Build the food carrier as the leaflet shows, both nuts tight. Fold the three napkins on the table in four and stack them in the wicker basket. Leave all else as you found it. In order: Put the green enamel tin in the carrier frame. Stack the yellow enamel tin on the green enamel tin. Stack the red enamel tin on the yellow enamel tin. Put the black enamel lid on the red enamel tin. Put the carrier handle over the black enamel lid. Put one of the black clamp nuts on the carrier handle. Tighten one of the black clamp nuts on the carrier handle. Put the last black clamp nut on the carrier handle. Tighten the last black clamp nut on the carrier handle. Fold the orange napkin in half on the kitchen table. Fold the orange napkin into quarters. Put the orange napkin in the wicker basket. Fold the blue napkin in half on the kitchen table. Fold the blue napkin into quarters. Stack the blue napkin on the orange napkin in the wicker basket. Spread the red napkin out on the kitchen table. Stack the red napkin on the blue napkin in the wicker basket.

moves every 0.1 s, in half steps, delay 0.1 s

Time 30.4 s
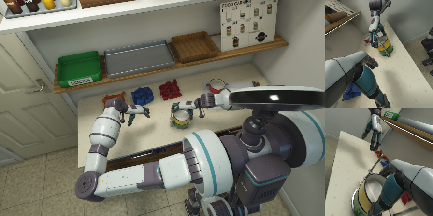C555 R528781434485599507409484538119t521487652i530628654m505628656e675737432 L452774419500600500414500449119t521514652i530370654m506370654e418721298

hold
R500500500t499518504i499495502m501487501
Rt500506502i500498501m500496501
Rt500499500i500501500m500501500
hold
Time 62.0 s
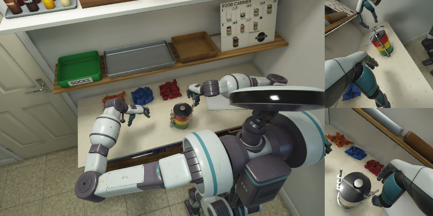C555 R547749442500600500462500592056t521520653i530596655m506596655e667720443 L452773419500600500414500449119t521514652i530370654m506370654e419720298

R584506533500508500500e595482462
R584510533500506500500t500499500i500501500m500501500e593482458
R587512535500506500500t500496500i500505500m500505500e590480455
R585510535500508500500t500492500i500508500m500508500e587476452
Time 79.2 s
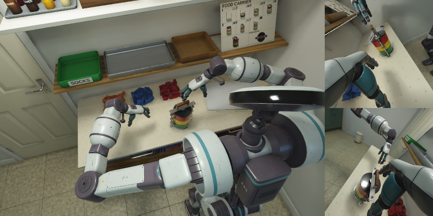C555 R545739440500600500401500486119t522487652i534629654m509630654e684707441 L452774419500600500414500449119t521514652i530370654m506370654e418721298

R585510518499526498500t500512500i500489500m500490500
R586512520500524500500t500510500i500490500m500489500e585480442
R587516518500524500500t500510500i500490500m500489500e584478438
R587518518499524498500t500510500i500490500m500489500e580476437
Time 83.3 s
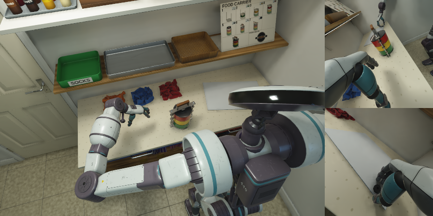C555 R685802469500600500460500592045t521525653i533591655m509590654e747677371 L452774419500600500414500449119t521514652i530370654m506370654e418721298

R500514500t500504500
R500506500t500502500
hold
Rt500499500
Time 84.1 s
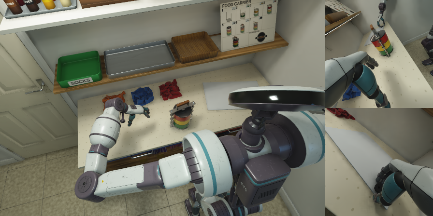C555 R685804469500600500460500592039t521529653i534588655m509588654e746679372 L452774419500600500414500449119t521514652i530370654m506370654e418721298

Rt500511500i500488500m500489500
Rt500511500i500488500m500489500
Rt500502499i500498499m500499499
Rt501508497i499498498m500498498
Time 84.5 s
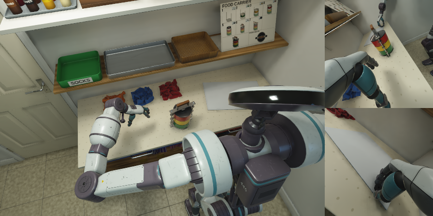C555 R685804469500600500460500592021t521537654i534577656m509578655e746678372 L452774419500600500414500449119t521514652i530370654m506370654e418721298

Rt502514495i498496497m500496497
Rt502515495i499494498m500494497
Rt501515496i499492498m500492497
Rt501514496
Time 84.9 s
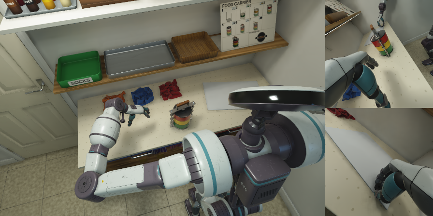C555 R685804469500600500460500592020t522539652i534579654m509579654e746679372 L452774419500600500414500449119t521514652i530370654m506370654e418721298

hold
hold
R500492500
R500480500
R498466501
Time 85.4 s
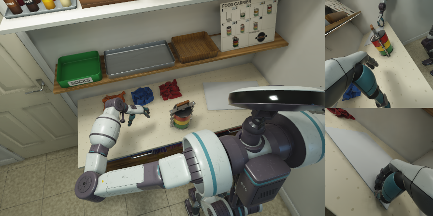C555 R685804469500600500460500592019t522539653i534578654m509578654e746678372 L452774419500600500414500449119t521514652i530370654m506370654e418721298

R493456498
R487438498
R476422498
R462420495500496500500
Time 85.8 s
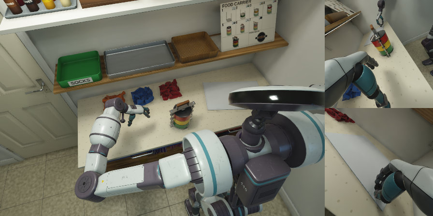C555 R684794469500600500460500592019t522539653i534578654m509578654e747674369 L452774419500600500414500449119t521514652i530370654m506370654e418721298

R448428491500492500500
R435438490498490501500e502502493
R428446490498490501500e502506499
R425452491500490500500
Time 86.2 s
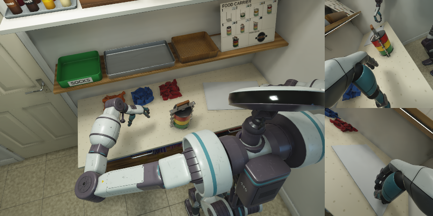C555 R675780467500600501457500590019t522539653i534578654m509578654e748670365 L452774419500600500414500449119t521514652i530370654m506370654e418721298

R421462486498492501500
R415464488500492500500
R414466486500490500500
R414468486500490500500
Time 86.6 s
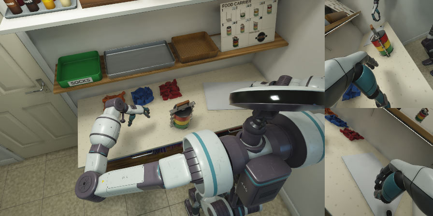C555 R656770464500600500450500587019t522539653i534578654m509578654e747673369 L452774419500600500414500449119t521514652i530370654m506370654e419721298

R414470486499492503500
R414472486499492503500
R414474486500492500500
R412474487500492500500
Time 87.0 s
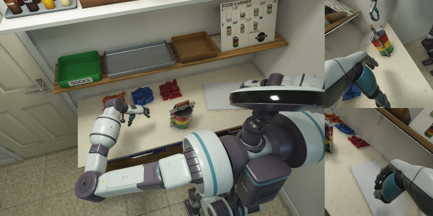C555 R638763461500600500445500583019t522539653i534578654m509578654e745679377 L452774419500600500414500449119t521514652i530370654m506370654e419720298

R412474485500492500500
R414472484500492500500
R414472486500492500500e464534566
R412472487500490500500
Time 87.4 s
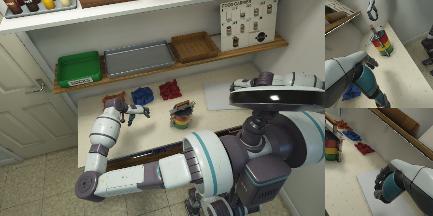C555 R620758458500600500440500580019t522539653i534578654m509578654e739688388 L452774419499600500414500449119t521514652i530370654m506370654e419720298

R412472487500488500500
R414474486500488500500
R414474486500490500500
R414474484500490500500
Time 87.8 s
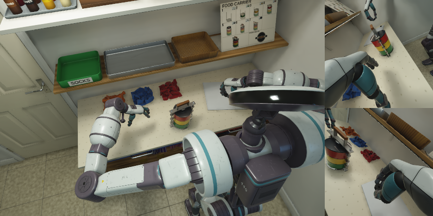C555 R604752455500600500435500576019t522539653i534578654m509578654e730695403 L452774419499600500414500449119t521514652i530370654m506370654e419720298

R412474485500490500500
R412476485501490502500e432524571
R412480485501488502500e427520569
R412484485500488500500e422522566
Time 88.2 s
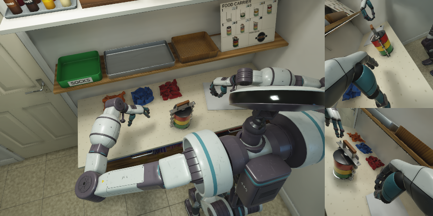C555 R583746451500600500429500570019t522539653i534578654m509578654e716702418 L452774419499600500414499449119t521514652i530370654m506370654e418721298

R412486485500490500500e417524564
R409492484500490500500e415524560
R408500482501490502500e413524555
R410506481501490502500e413524546
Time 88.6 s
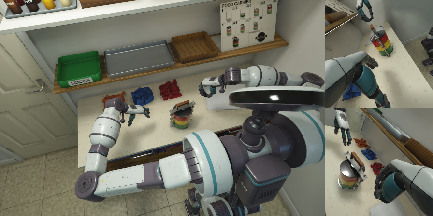C555 R564744448500600500423500564019t522539653i534578654m509578654e699707432 L452774419499600500414499449119t521514652i530370654m506370654e418721298

R419518482500492500500e418526538
R445528488500494500500
R475536494
R495528498
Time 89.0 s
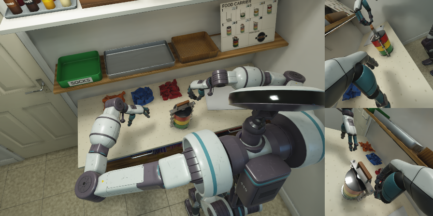C555 R547747445501600500420501559019t522539653i534578654m509578654e682712440 L452774419500600500414500449119t521514652i530370654m506370654e419720298

R502514499
hold
hold
hold
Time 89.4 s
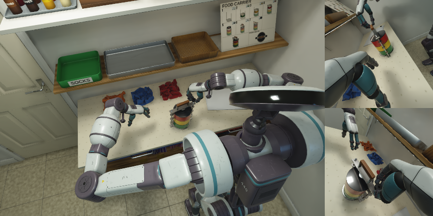C555 R547751444500600500419500559019t522539653i534578654m509578654e682714439 L452773419499600500414500449119t521514652i530370654m506370654e419720298

R502502499
R506506498
R504506499
R502506499
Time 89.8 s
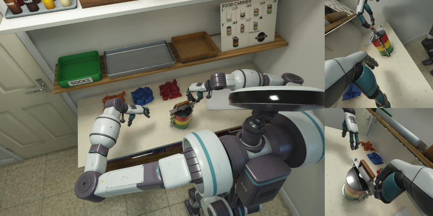C555 R547751444500600500419500559019t522539653i534578654m509578654e683714439 L452774419500600500414500449119t521514652i530370654m506370654e418721298

hold
hold
hold
hold
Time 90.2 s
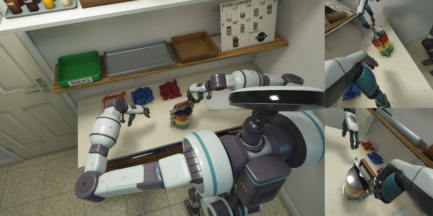C555 R547752444500600500419500559019t522539653i534578654m509578654e683715439 L452774419500600500414500449119t521514652i530370654m506370654e419721298

R499500498
R499502498
R497506499
R500506500
R500506500
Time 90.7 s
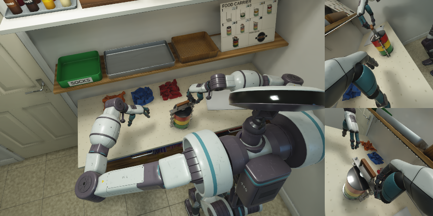C555 R547753444500600500419500559019t522539653i534578654m509578654e683715438 L452774419500600500414500449119t521514652i530370654m506370654e419721298

R500508500
hold
R500504500
hold
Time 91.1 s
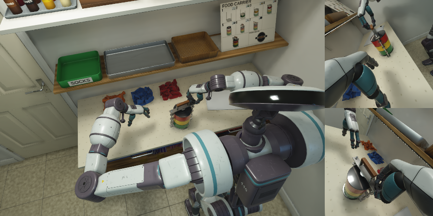C555 R547754444500600500419500559019t522539653i534578654m509578654e683716438 L452774419500600500414500449119t521514652i530370654m506370654e418721298

hold
hold
R500502500500506500500
R500504500500510500500
R499506498500508500500
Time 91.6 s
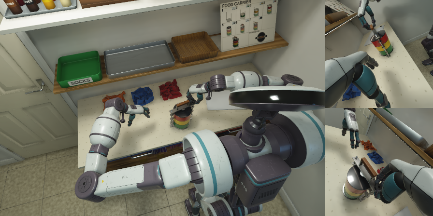C555 R547754444500600500420500560019t522539653i534578654m509578654e683716438 L452774419500600500414500449119t521514652i530370654m506370654e419721298

R499506498
hold
hold
R500502500
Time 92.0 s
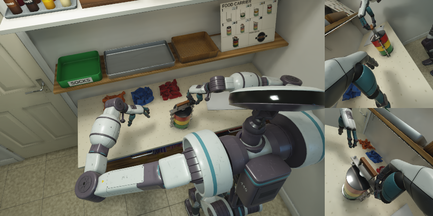C555 R547755444500600500423500563019t522539653i534578654m509578654e682717438 L452774419500600500414500449119t521514652i530370654m506370654e418721298

hold
hold
hold
R499502498
R499504498
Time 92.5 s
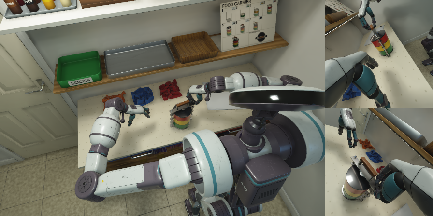C555 R547756444500600500423500563019t522539653i534578654m509578654e682718438 L452774419500600500414500449119t521514652i530370654m506370654e419721298

R499504498
hold
R499504498
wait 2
R499504498500516500500t502520494i498489497m499489496
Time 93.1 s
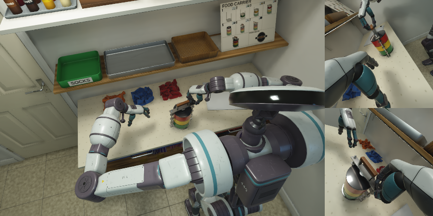C555 R547756444500600500423500563019t521539653i534578654m509578654e682718438 L452774419500600500414500449119t521514652i530370654m506370654e419721298

R499504498500534500500t503522493i498488496
R500504500499542498500i498487496m499488495e465518510
R500504500499544498500t504523492
R500504500501544497500
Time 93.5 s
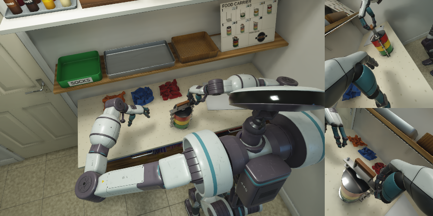C555 R547756444499600500436500577018t521539652i534577654m509578654e678721439 L452774419500600500414500449119t521514652i530370654m506370654e419721298

R500504500501544497500
R500504500501544497500e450518509
R500504500501544497500
R500504500501544497500
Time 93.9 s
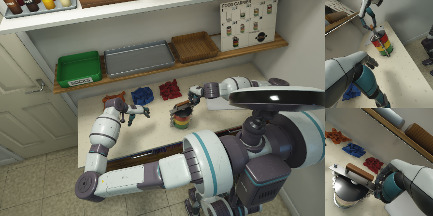C555 R547756444499600500463500593018t522539652i534577654m509577653e669725440 L452774419500600500414500449119t521514652i530370654m506370654e418721298

R500504500499544498500e448518508
R500504500499542498500e450494520
R500502500501542497500e453466530
R500502500501540497500e457426541
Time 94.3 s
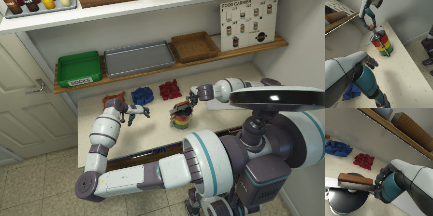C555 R547756444499600500498500600018t522539652i534577654m509577653e659727442 L452774419500600500414500449119t521514652i530370654m506370654e419721298

R500502500499538498500e460392548
R503504501499538498500e457382547
R503502501499540498500e450390539
R503502501499532496500e459422523
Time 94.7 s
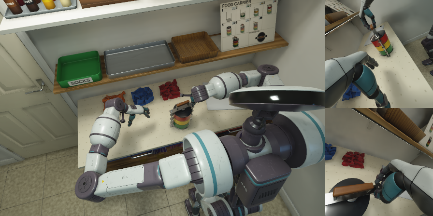C555 R547756443499600501526500597018t522539652i535577654m509577653e650708451 L452774419500600500414500449119t521514652i530370654m506370654e419721298

hold
hold
hold
R503502501500500500500t501523493m500490497
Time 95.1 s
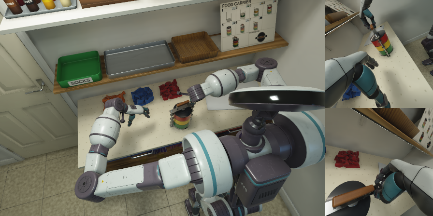C555 R547756444500600500536500593018t523539652i535577654m509577653e645698454 L452774419500600500414500449119t521514652i530370654m506370654e419721298

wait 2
Rt501522493
Rt500511497i499494498m500495498
Rt500500499i499500500m500500499
Rt500499500i500501500m500501500
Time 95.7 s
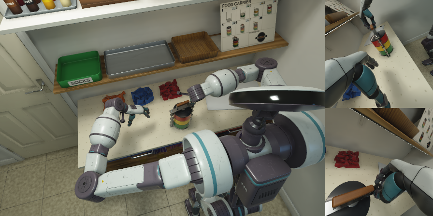C555 R547756444500600500536500593019t523538653i535578654m509577654e645698454 L452774419500600500414500449119t521514652i530370654m506370654e419720298

Ri500501500
Rt499500500i500501500m500501500
Rt500499500i500501500m500502500
Rt500496500i500505500m500506500
Rt499492500i499509500m500509501
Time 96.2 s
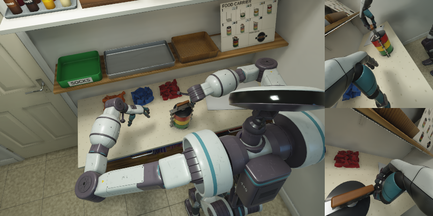C555 R547756444500600500536500593024t523535653i535580655m509579654e645698454 L452774419500600500414500449119t521514652i530370654m506370654e419720298

Rt499492500i499509500
Rt499496500i499504500
hold
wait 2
R500500500500466500500e534474500
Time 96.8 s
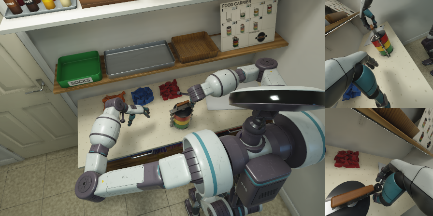C555 R547756444500600500536500593039t521528653i534588655m509587655e645698454 L452773419500600500414500449119t521514652i530370654m506370654e419720298

R500502500498430501500
R503498501498414501500e594452490
R504500499499412503500
R502498499499412503500e604464475
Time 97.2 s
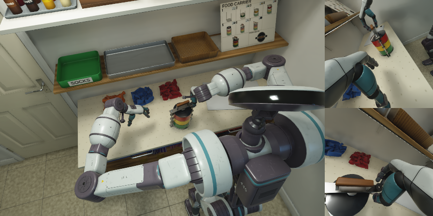C555 R547757444501600500497500600039t521528653i534588654m509587655e656692453 L452774419500600500414500449119t521514652i530370654m506370654e419720298

R502500499499412503500
R500498500498412505500e595468468
R502500499498418505500
R503498501499448504500
